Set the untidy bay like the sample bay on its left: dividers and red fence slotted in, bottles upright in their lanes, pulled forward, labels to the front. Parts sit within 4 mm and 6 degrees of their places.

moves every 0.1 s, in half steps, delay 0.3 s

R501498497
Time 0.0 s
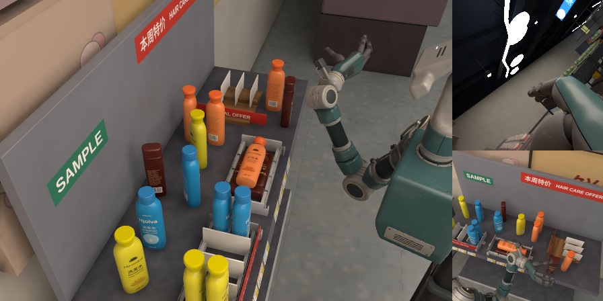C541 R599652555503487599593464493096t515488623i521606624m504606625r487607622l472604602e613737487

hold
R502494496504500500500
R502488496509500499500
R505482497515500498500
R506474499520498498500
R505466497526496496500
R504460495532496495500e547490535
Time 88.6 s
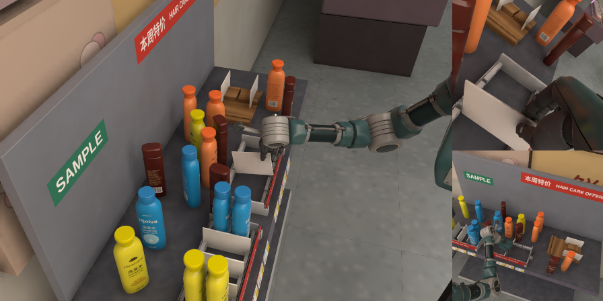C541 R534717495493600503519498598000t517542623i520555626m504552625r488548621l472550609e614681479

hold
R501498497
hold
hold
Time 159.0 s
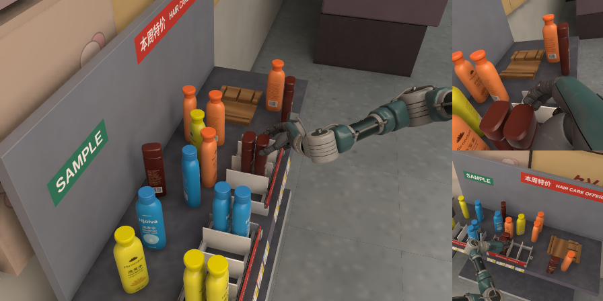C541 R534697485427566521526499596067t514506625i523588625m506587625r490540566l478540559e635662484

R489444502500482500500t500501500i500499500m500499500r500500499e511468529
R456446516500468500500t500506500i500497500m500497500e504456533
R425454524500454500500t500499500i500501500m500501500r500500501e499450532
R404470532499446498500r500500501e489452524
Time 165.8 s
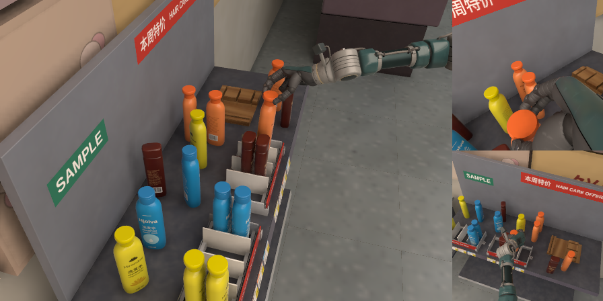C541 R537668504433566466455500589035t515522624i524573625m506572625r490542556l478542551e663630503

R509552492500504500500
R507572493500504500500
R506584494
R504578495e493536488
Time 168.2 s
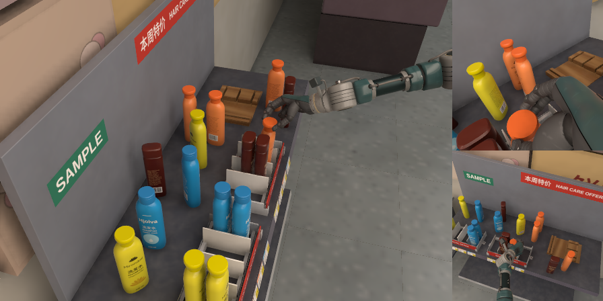C541 R539691504432566468457500590035t515522624i524573625m506572625r490542556l478542551e662641500

Rt501506499i499497499m500497499
Rt500499500i500501500m500501500
Rt500499500i501501500
Rt500499500i501502500m500502500
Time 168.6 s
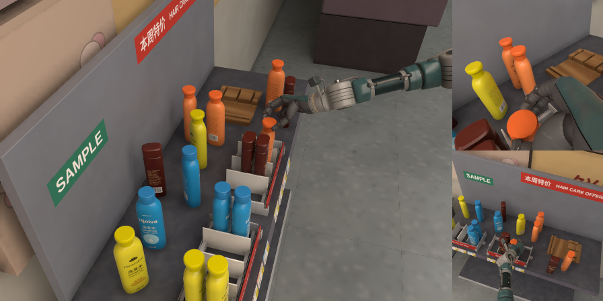C541 R539692504432566467457501590035t515522624i524573625m506572625r490542556l478542551e661642499

Rt500498500i500502500m500503500
Rt500494500i500506500m500506500r500499501l500499501
Rt500492500i499507500m500507500r500497503l500500503
Rt500494500i499507500r500498506l500499504
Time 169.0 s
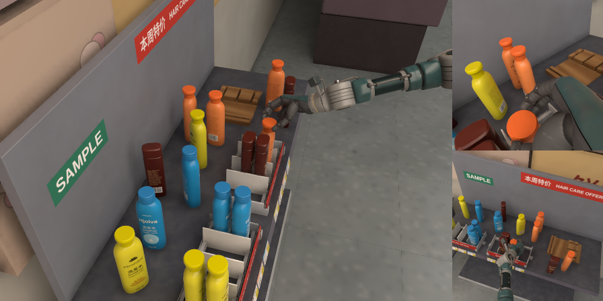C541 R539692504432566467457501590040t515519624i525575625m506574625r490542556l478542551e661642499

Ri499503500m500503500l501498506
Ri500499500l501497504
Rr500500502l500499502
Rr500500502l500500502
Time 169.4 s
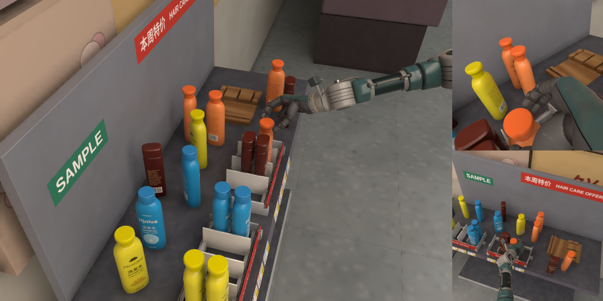C541 R539692504432566467457501590055t515512624i524583625m506581625r490540560l478541554e661642500

Rr500500502
Rr500500502
R502496496t500499500i500501500m500501500r500500502
R509482499r500500502l501499501
R517466504t500498500i500503500m500503500
R519456507t500498500m500503500
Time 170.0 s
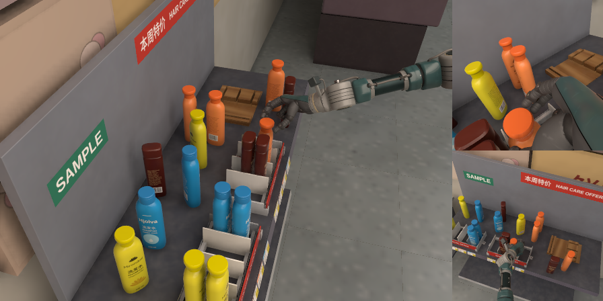C541 R539692504432566467457501590055t515512624i524581625m506581625r490540564l478540559e661641500

R514452503t500498500
R496450493500498500500
R478450483
R471458480501496502500
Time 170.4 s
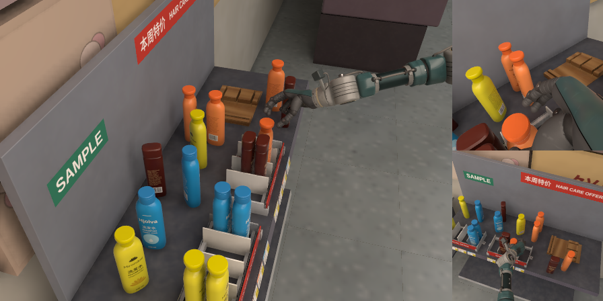C541 R542686505432566467458501591059t515510624i524584625m506584625r490540566l479539560e665637501

R477468482
R488482489
hold
R501498497
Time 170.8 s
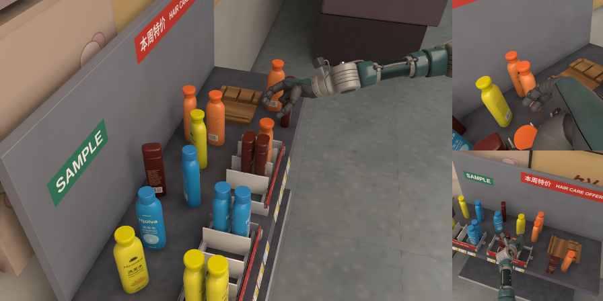C541 R538677503433566466456501590060t515509624i524584625m506585625r490540566l479539560e662634502

hold
hold
hold
hold
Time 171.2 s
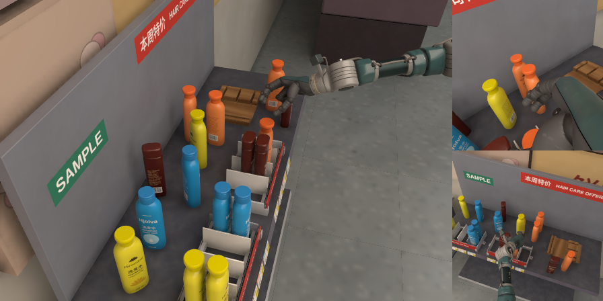C541 R537675502432565466456501590060t515509624i524584625m506585625r490540566l479539560e661634502

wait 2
B502503500
B506513500
B513527500
B520540500
R491500489 B525550500
B526554500
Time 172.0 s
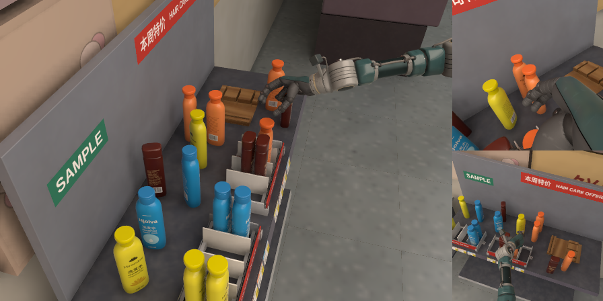C541 R535675501432565466456501590060t515509624i524584625m506585625r490540566l479539560e656634499

B526554500
B523547500
B518538500
B512525500
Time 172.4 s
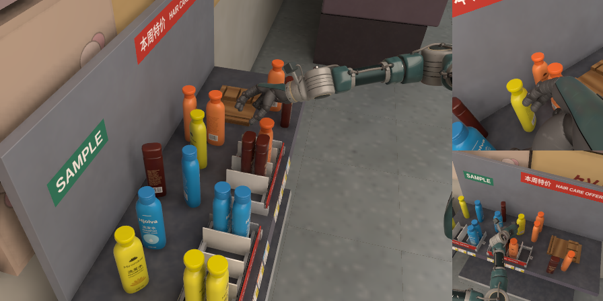C541 R513676489433566466455501590060t515509624i524584625m506585625r490540566l479539560e635635487

B505511500
hold
hold
hold
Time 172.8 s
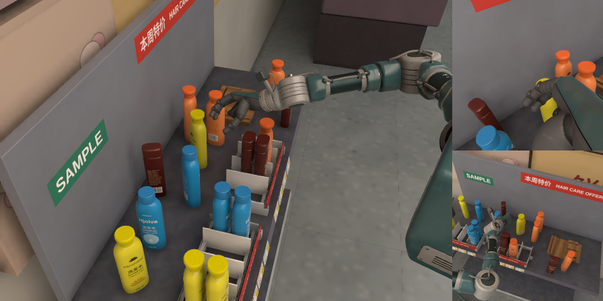C541 R499675481433566466456501590060t515509624i524584625m506585625r490540566l479539560e625634481

hold
hold
hold
hold
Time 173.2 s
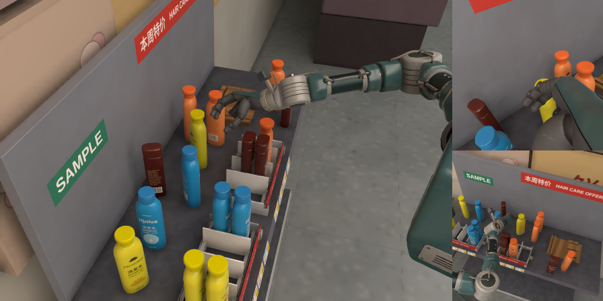C541 R501675482432565466456501590060t515509624i524584625m506585625r490540566l479539560e625634481

hold
hold
hold
R485504488500498500500
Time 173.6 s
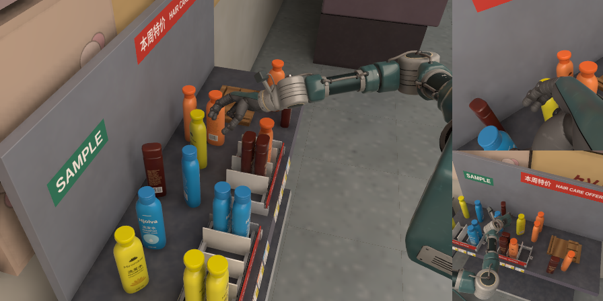C541 R500675481433566466456501590060t515509624i524584625m506585625r490540566l479539560e625634481

R467512478
R451518467500496500500
R445522466499496503500
R454518468499496503500
